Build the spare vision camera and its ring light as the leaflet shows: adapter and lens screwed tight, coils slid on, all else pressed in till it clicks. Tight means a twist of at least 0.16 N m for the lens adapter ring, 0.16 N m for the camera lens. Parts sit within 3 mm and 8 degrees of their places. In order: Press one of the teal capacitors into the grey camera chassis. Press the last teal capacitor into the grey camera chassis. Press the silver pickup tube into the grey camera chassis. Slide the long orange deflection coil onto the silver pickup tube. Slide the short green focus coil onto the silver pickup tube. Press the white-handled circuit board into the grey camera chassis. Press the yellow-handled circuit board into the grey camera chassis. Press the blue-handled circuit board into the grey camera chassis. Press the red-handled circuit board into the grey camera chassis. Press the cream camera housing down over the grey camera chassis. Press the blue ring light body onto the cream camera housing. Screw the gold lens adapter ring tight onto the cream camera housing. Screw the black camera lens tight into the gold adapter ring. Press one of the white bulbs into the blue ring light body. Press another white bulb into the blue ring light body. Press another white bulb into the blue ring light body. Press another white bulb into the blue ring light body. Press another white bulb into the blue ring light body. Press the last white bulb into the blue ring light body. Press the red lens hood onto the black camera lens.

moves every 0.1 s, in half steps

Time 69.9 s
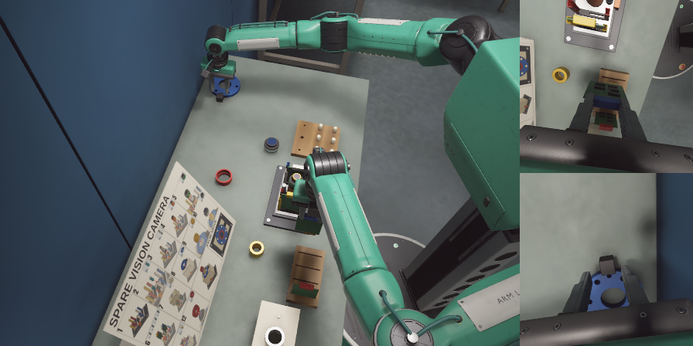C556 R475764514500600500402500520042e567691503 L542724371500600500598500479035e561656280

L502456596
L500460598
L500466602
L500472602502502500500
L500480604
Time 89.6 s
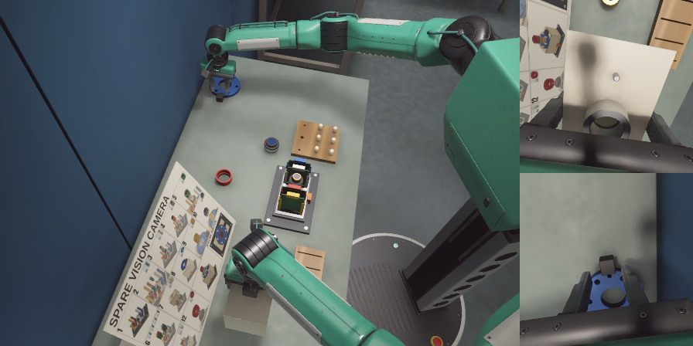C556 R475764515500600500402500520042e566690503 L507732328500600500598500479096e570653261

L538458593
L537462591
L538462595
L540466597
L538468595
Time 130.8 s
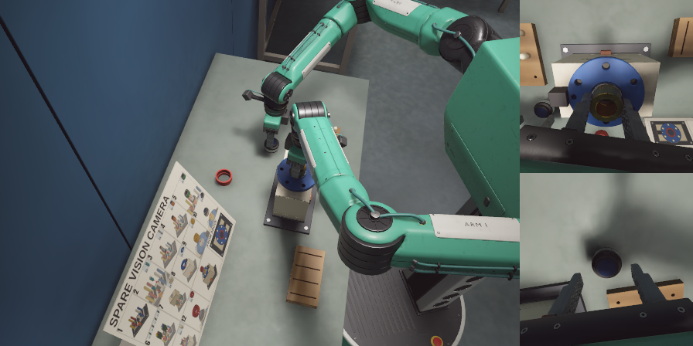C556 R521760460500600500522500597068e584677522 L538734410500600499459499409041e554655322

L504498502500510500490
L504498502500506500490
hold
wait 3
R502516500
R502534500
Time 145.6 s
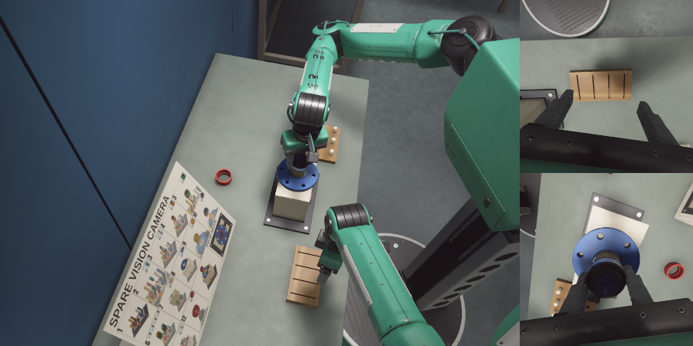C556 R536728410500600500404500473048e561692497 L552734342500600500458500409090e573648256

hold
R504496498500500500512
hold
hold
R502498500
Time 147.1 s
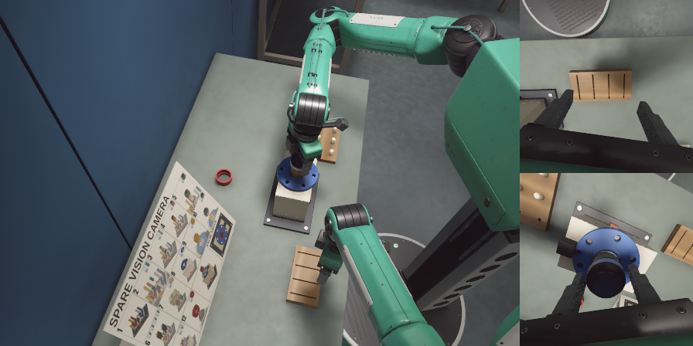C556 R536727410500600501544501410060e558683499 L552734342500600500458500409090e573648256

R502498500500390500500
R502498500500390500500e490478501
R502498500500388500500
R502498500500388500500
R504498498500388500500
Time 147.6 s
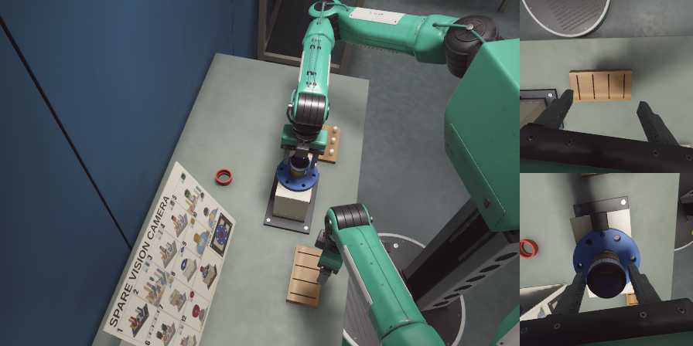C556 R536728410500600500598500481060e557678500 L552734342500600500458500409090e573648256

R504498498500390500500
R504498500500390500500
R502498500500390500500
R502498500500390500500e492480499
R502498498500388500500
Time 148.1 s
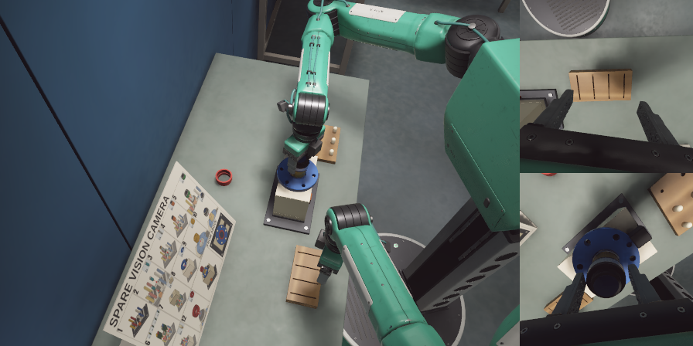C556 R536728410501600501560499580060e555674501 L552734342500600500458500409090e573648256

R502498500500388500500
R502498500500390500500
R502498500500388500500
R504498498500388500500
R504498498500390500500
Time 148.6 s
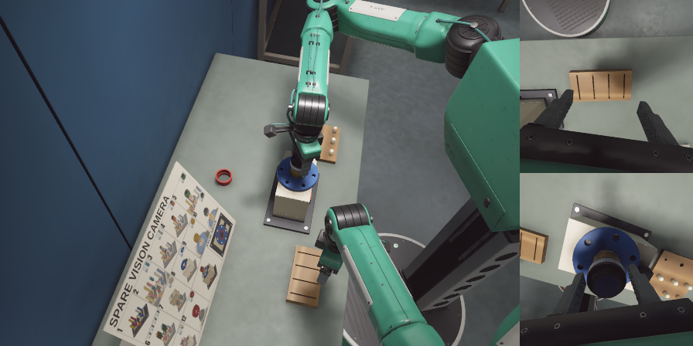C556 R537728410501600501462499593060e554671501 L552734342500600500458500409090e573648256

R502496498500390500500e494484500
R502498500500412500500
R502498500500456500500
hold
hold
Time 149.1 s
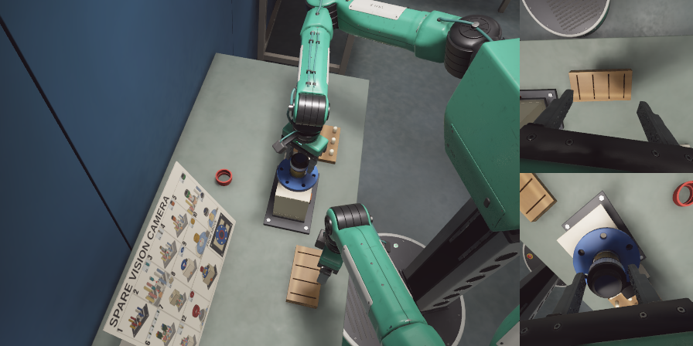C556 R536727410500600501422500563060e553668501 L552734342500600500458500409090e573648256

R502498500500502500460
R502498500500502500460
R502498498500500500460
R504498498500500500490
R504498498500500500490
R504498498500500500490
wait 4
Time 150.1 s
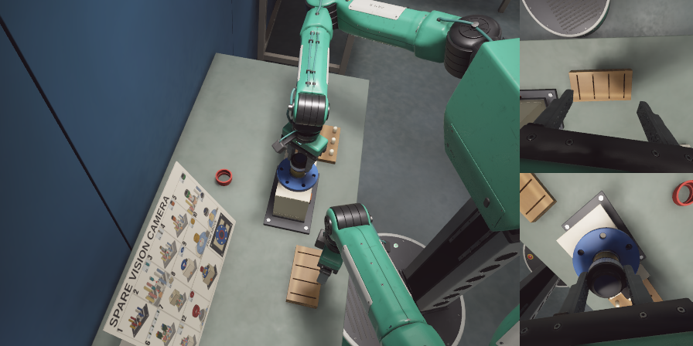C556 R536727410500600501423500564048e553668501 L552734342500600500458500409090e573648256

R504498498500546500500
R504498498500590502500
R502498498500610502500
R502498498500612502500e502512500
R502498498500612502500
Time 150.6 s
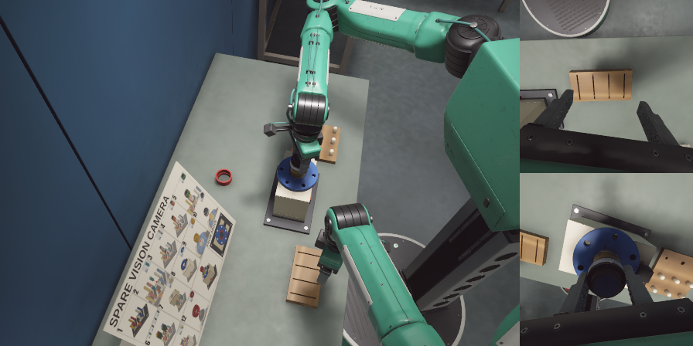C556 R536727410501600501484499599048e554671501 L552734342500600500458500409090e573648256

R502498498500612502500
R502498498500612502500
R502498498500610502500e500508496
R504498498500612502500
R502498498500612500500
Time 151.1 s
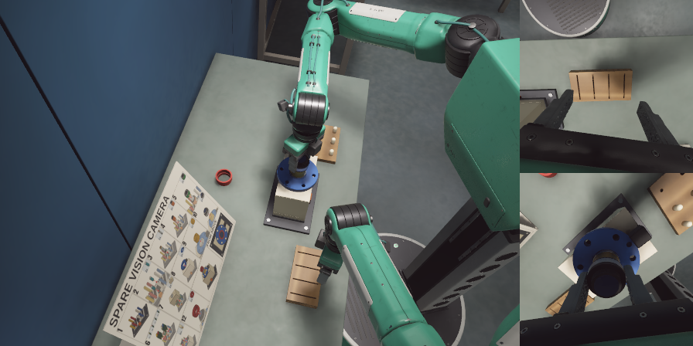C556 R536727410500600500576500565048e555674501 L552734342500600500458500409090e573648256

R502498498500612500500
R504498500502612502500
R502498498502610500500
R502498498500608500500
R504498498500610502500
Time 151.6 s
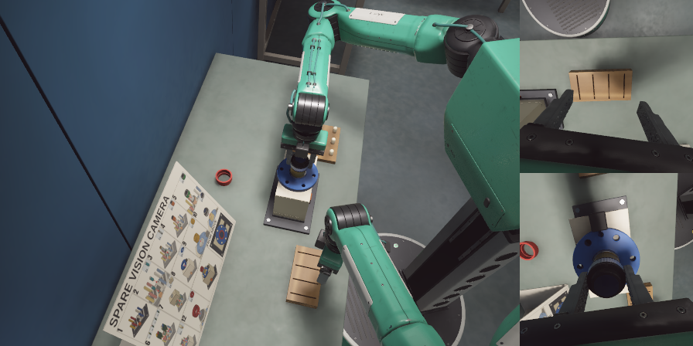C556 R536727410500600500595500469048e557679500 L552734342500600500458500409090e573648256

R502498498500612500500
R502498500500610500500e502510496
R502498500500610502500
R502498500500610500500
R502498500500612500500
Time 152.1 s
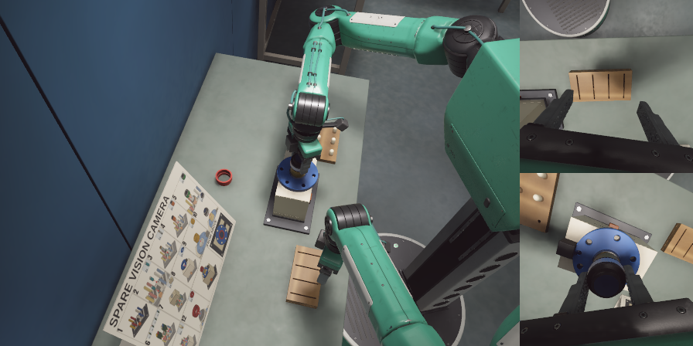C556 R536728410501600500523500403048e558683499 L552734342500600500458500409090e573648256

R502498500502612502500
R502498500502612500500
R502498500500610500500
R502498500502610500500
R502498500502610500500e503518490
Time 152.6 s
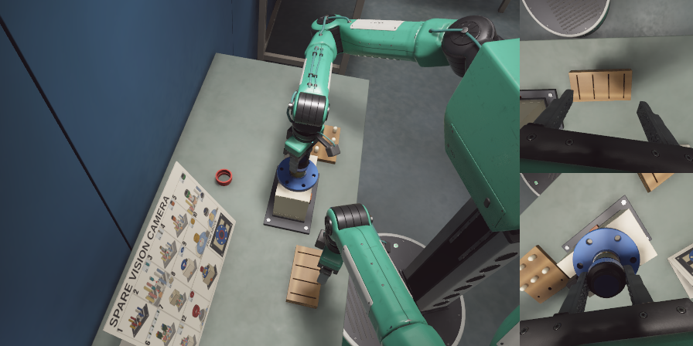C556 R536728410500600500429501430048e560689498 L552734342500600500458500409090e573648256

R502498500500604500500
R502498500500566500500
R502498500502524500500
hold
hold
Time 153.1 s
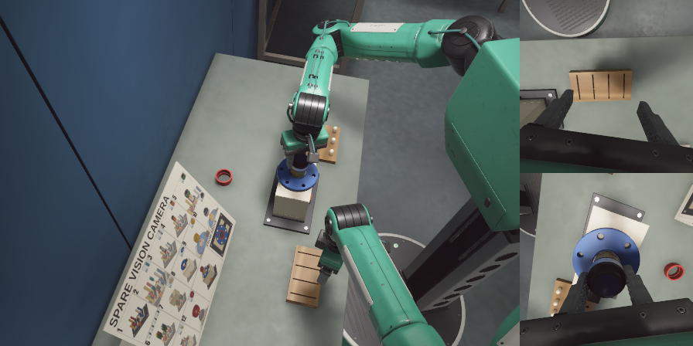C556 R536728410500600500404500472048e561692497 L552734342500600500458500409090e573648256

R502498500500500500512
hold
hold
hold
R504498498502492500500
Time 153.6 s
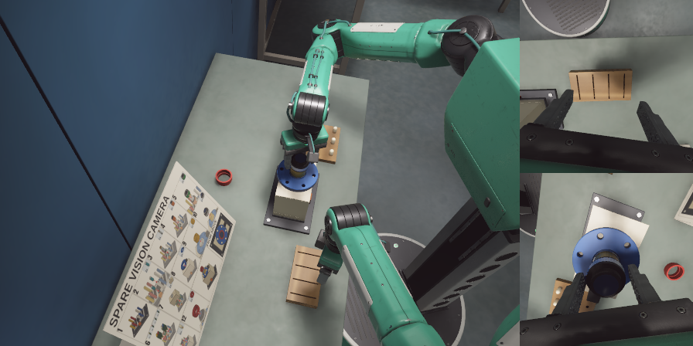C556 R536728410500600500404500472060e561692497 L552734342500600500458500409090e573648256

R504498498502456500500
R502498498500416500500
R502498500500398500500
R502498500500392500500
R504496500500392500500
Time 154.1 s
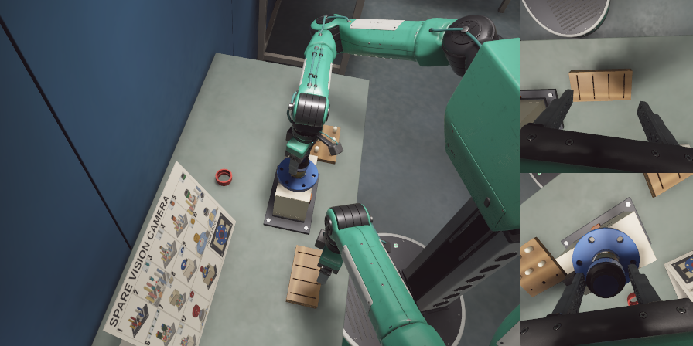C556 R536728410500600501453501412060e560688498 L552734342500600500458500409090e573648256

R504498500500392500500e490476505
R502498500500392500500
R502498500500394498500
R502498500500392498500
R502498500500392500500
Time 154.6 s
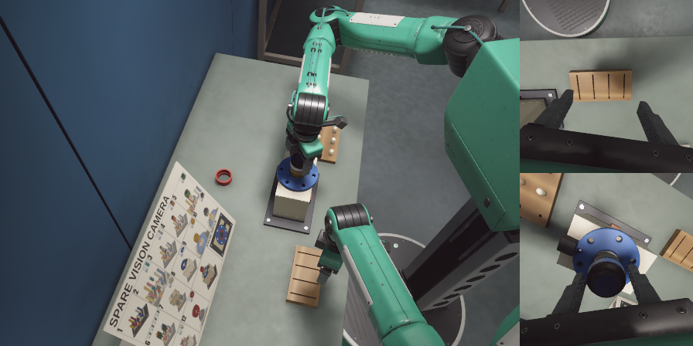C556 R536727410500600500549500413060e558683499 L552734342500600500458500409090e573648256

R504498500500394500500
R504498498500392500500e490478501
R502498498500392500500
R502498498500392500500
R502498498500394500500
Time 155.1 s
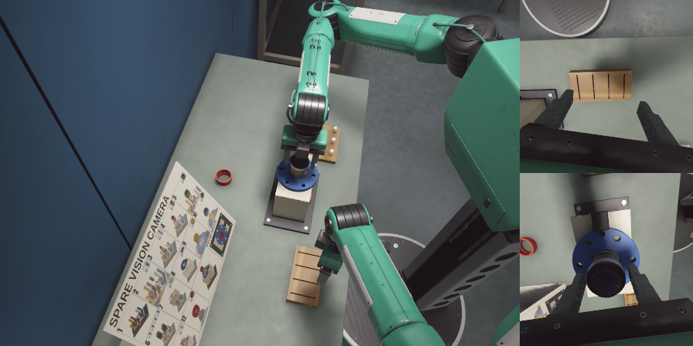C556 R536728410501600501600500494060e556678500 L552734342500600500458500409090e573648256

R502498500500392500500
R502498500500392500500
R504498500500394500500
R502498500500392500500
R502498500500394500500e494482500
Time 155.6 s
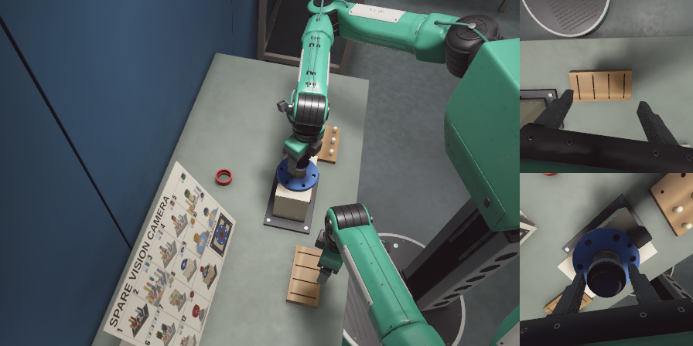C556 R536728410501600501560499580060e555675500 L552734342500600500458500409090e573648256

R502498500500394500500
R502496498500400500500
R504498498500436500500
hold
hold
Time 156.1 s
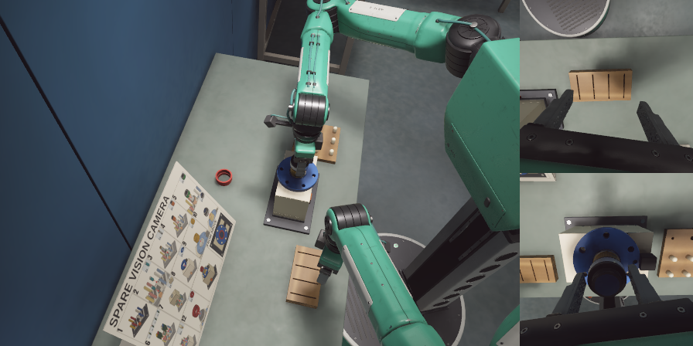C556 R536727410500600501506499600060e554672500 L552734342500600500458500409090e573648256

R502498500500500500460
R502498500500500500460
R502498500500500500460
R502498498500500500490
R502498498500500500490
R502498498500500502490
hold
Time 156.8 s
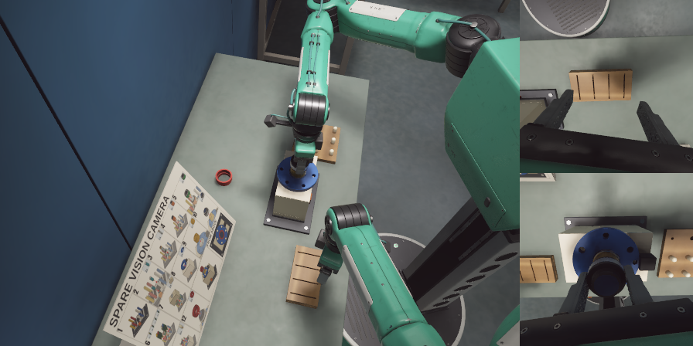C556 R536727410500600501506499600048e554672500 L552734342500600500458500409090e573648256

hold
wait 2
R502498498500544500500
R502498498500586500500
R502498500500604502500
R502498500500604502500e502510500
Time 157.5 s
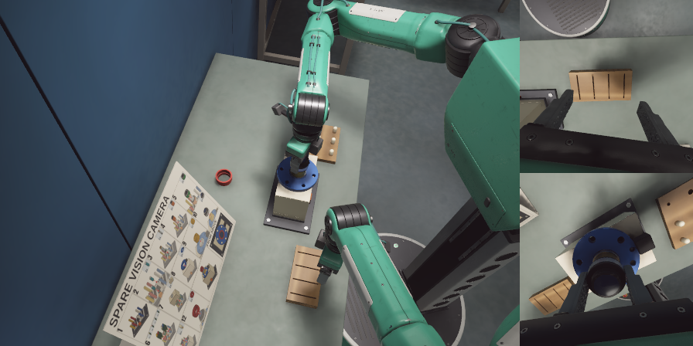C556 R536727410501600501561499579048e555674500 L552734342500600500458500409090e573648256

R502498500500606502500
R502498500500606502500
R502498500500604502500
R502498500500606502500
R502498500500606502500
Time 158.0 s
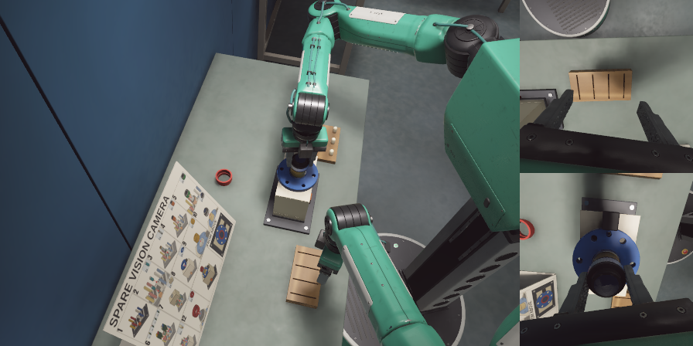C556 R536728410501600500600499494048e556677500 L552734342500600500458500409090e573648256

R502498500502604502500e500510494
R502498500502604502500
R502498500502604502500
R502498500502606502500
R504498500502606500500
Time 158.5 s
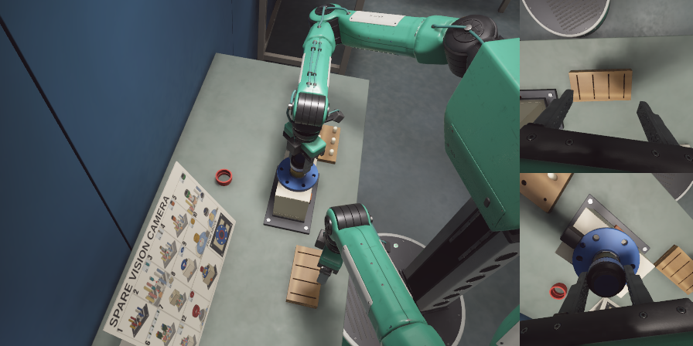C556 R536728410500600500552500414048e558681500 L552734342500600500458500409090e573648256

R504498500502604500500
R504498500502604500500e502514494
R504498500502606500500
R502498500502610500490
R502498500500612500460
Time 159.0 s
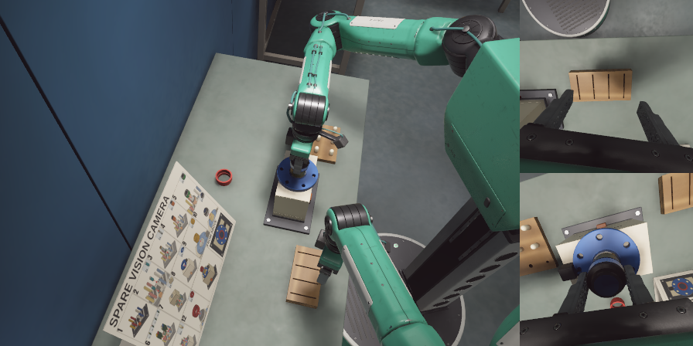C556 R536727410501600501471501404049e559686499 L552734342500600500458500409090e573648256

R502498500500604502490
R502498500502570502490
R502498500502530500490
hold
R500498500500508500500
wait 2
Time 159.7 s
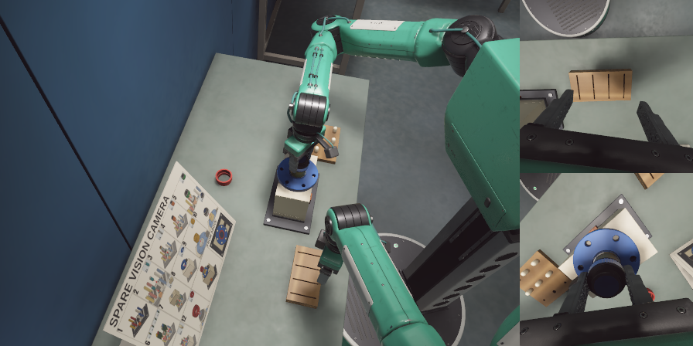C556 R537727410500600501431501428048e560689498 L552734342500600500458500409090e573648256

R500498500500508500512
hold
hold
R504498500
R504486500
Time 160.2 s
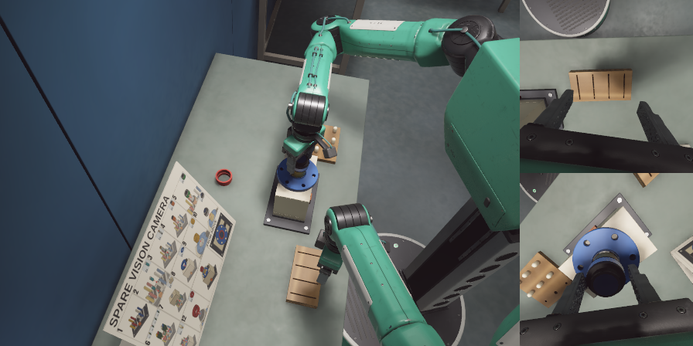C556 R536727410500600501429501430060e560689498 L552734342500600500458500409090e573648256

R504462500e486478499
R511444511500504500468e487456513
R521436534500512500500e501434542
R533456560500518500500e529438562
R540490579500524500500
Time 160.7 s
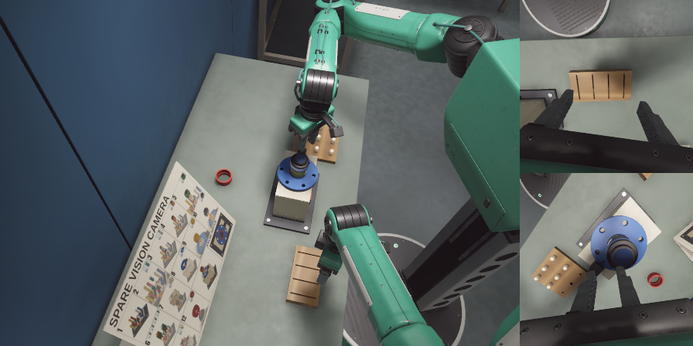C556 R541715419500600501422500437028e561677506 L552734342500600500458500409090e573648256

R545522587500526500500
R545540585500526500500
R540550577500526500500
R538558571500524500500
R534568568500522500500
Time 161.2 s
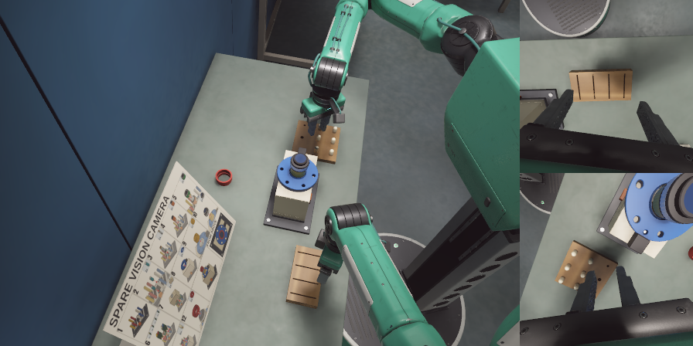C556 R551728441500600500410500457028e584667525 L552734342500600500458500409090e573648256

R531574560500520500500
R528582554500518500500
R526586544500514500500
R519584533500510500500
R514580521500506500500
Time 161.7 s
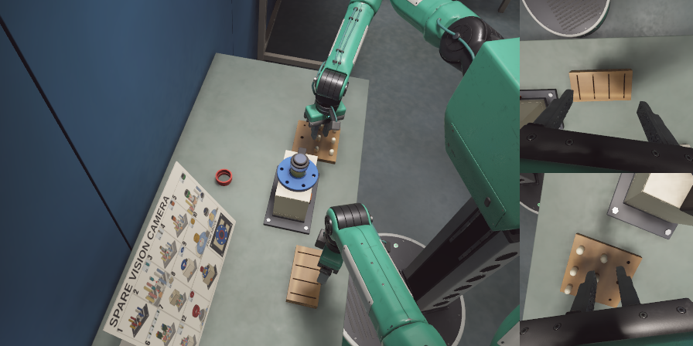C556 R557749452500600500405500469028e595662531 L552734342500600500458500409090e573648256

R509566511500504500500
R504544504
R502524500
R502510500
hold
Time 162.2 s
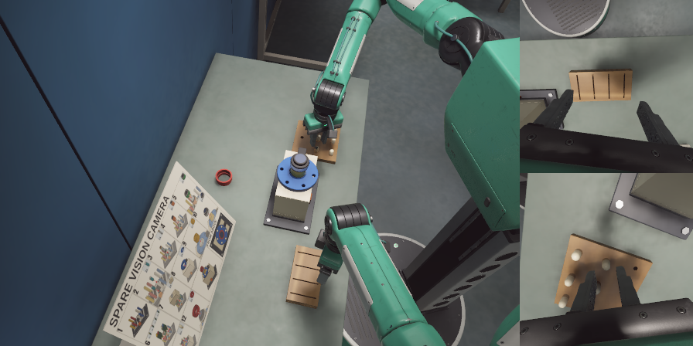C556 R558760454501600500404501470028e595666530 L552734342500600500458500409090e573648256

hold
R502496498
hold
hold
R502496498
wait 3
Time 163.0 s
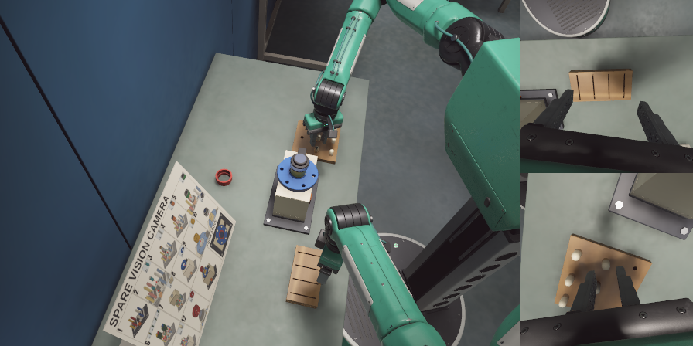C556 R558760454500600500404500470028e595666530 L552734342500600500458500409090e573648256

R504522500
R504546500
R504550498
R502540500
R502520500500500502500
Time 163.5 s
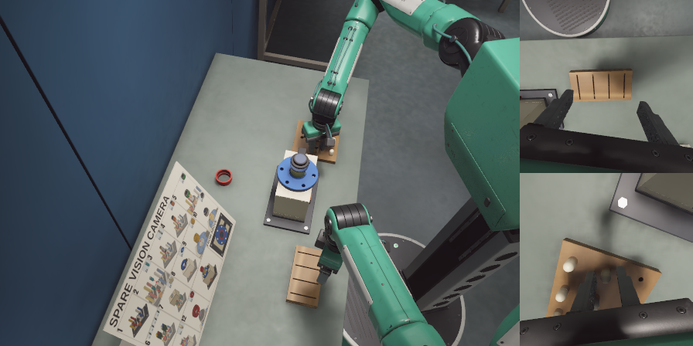C556 R558770454501600500404500470028e594672528 L552734342500600500458500409090e573648256

hold
R504498498
R502498498500500500472
hold
hold
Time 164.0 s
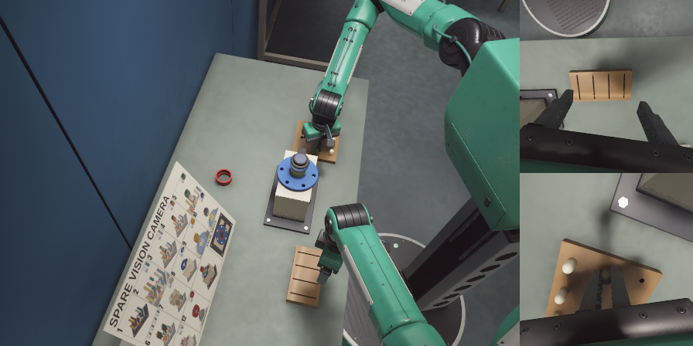C556 R558770454500600500404500470013e594672528 L552734342500600500458500409090e573648256

hold
R502494500
R502474498
R502450496
R499426490
R499408482
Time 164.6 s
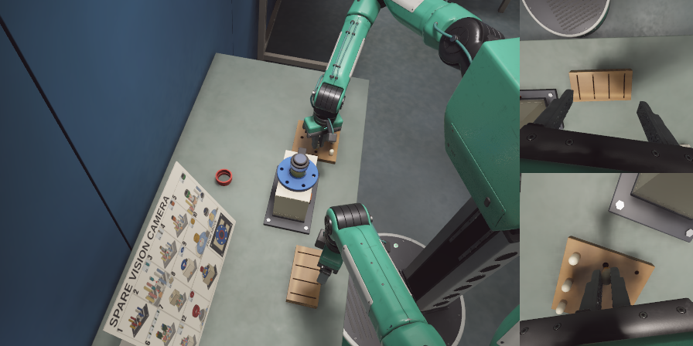C556 R558761453500600500404500471013e595668530 L552734342500600500458500409090e573648256

R494402470
R491402461
R488406453
R486410447
R483416439e441528467
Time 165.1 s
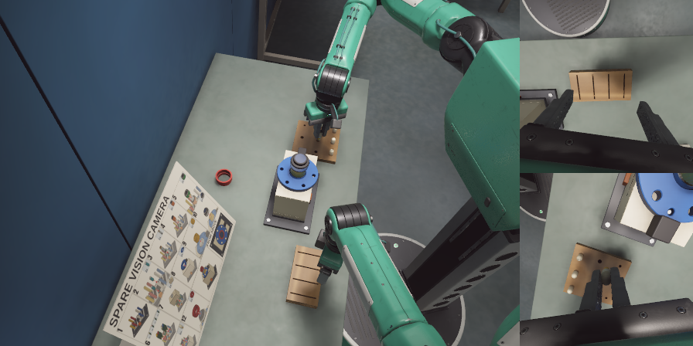C556 R554736443500600500404500471013e590667528 L552734342500600500458500409090e573648256

R481420433e430536457
R478422428e419542444
R478428424502500500500e410540433
R475438418e405540419
R475446412
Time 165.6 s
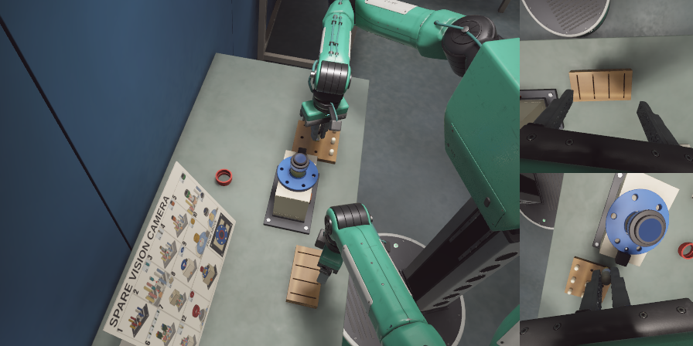C556 R548716424500600501404500471013e569676513 L552734342500600500458500409090e573648256

R474466408
R474486404e416506408
R475524416e440506427
R481554433e467524440
R491574459
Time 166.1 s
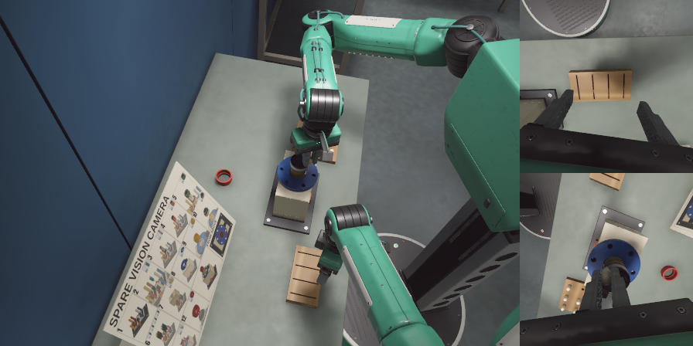C556 R541718402501600501404501471013e551682491 L552734342500600500458500409090e573648256

R496574480
R500560494
R500540498
R502520500
hold
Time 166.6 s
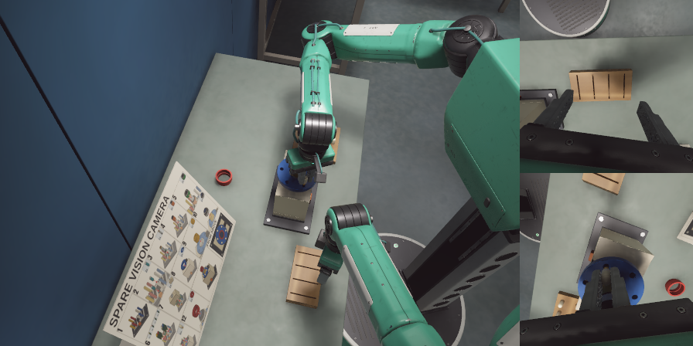C556 R540732399500600501404500471013e553688490 L552734342500600500458500409090e573648256

hold
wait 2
R502500500
hold
R502500502
hold
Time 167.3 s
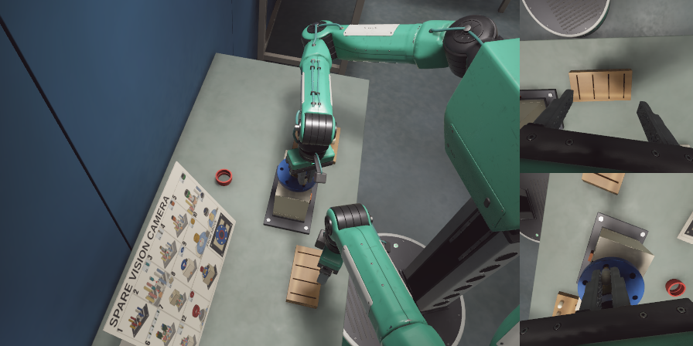C556 R540732399500600501404500471013e553688490 L552734342500600500458500409090e573648256

hold
hold
R504502498
R502506498
R502510500498500500500
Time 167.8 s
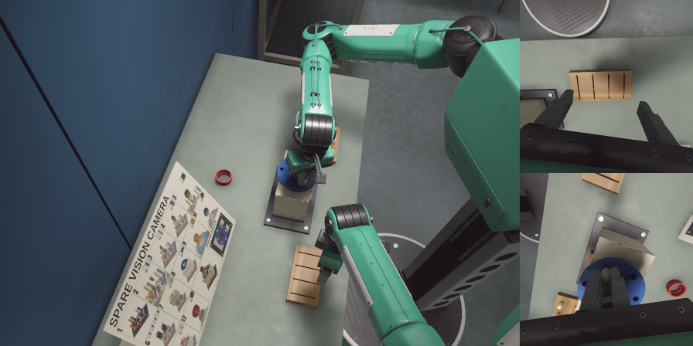C556 R540733399500600501404500471013e553688490 L552734342500600500458500409090e573648256

R502512500
R502516500
R502522500
R502520500
R502516500
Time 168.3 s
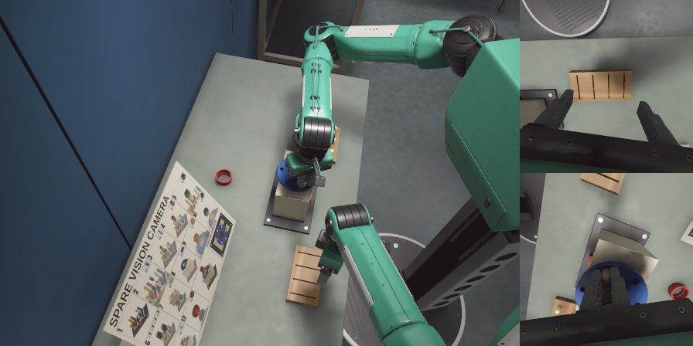C556 R540736399500600500404500471013e555690490 L552734342500600500458500409090e573648256

R502516502
hold
R502506502
R502496502
hold
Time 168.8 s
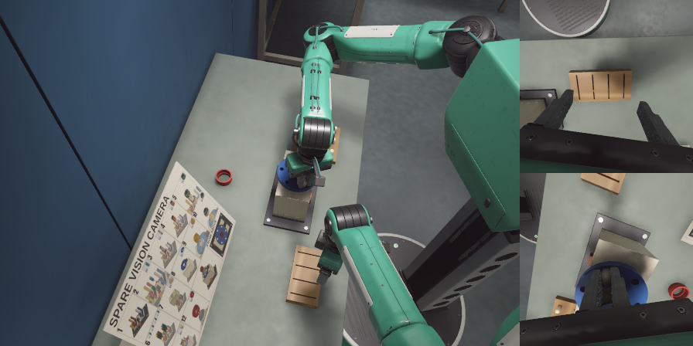C556 R540736399500600500404500471013e555690490 L552735342500600500458500409090e573648256

R502494502
hold
hold
R502494502500500500510
R502494502500500500508
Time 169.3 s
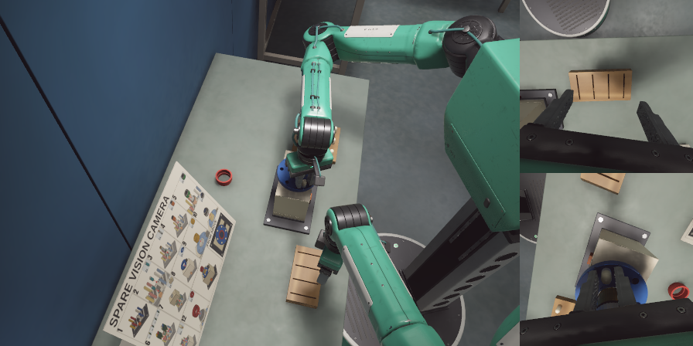C556 R540736399500600500404500471023e555690491 L552734342500600500458500409090e573648256

R502492500
R502472500
R504444500e484474497
R505418510502496500500
R508408523502488500507
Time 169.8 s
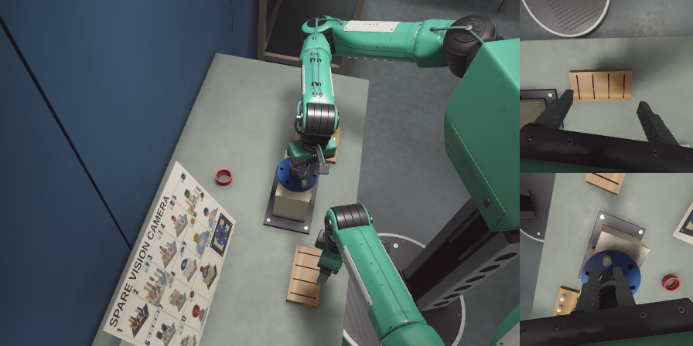C556 R540723401500600500405500468021e552685491 L552734342500600500458500409090e573648256

R516422551500474500500
R526444576500462500500
R535484591500454500500
R540518595500450500500
R541544587502452500500
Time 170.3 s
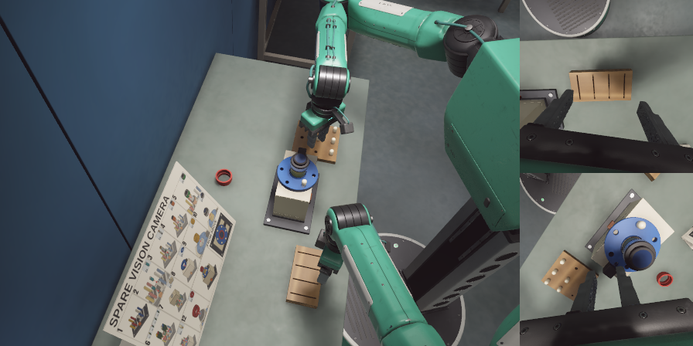C556 R548717422500600500424499435028e564674510 L552734342500600500458500409090e573648256

R542554579502456500500
R546564573500458500500
R547568566500458500500
R549572560502460500500
R549576558502464500500
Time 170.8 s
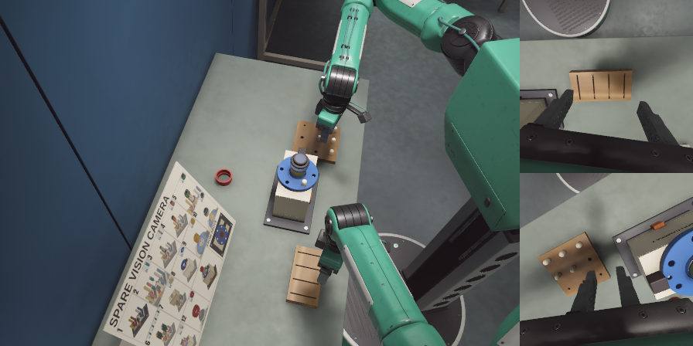C556 R560735441500600500454500411028e587666527 L552734342500600500458500409090e573648256

R546580550500466500500
R544582545500468500500
R541580537500474500500
R532574527500480500500
R519556514500488500500
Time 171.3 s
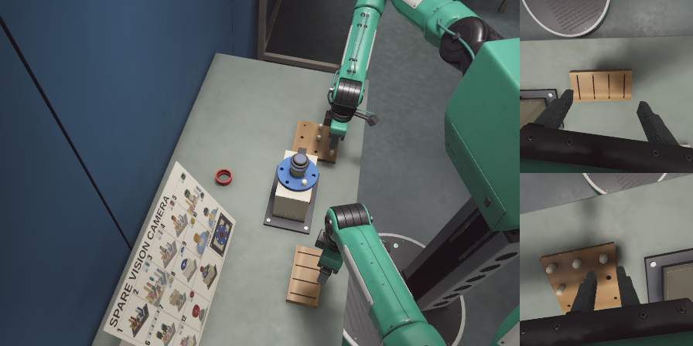C556 R570756451500600500477500403028e596663531 L552734342500600500458500409090e573648256

R511538507
R506518502
R504504500500500502500
hold
R502496498500500500500
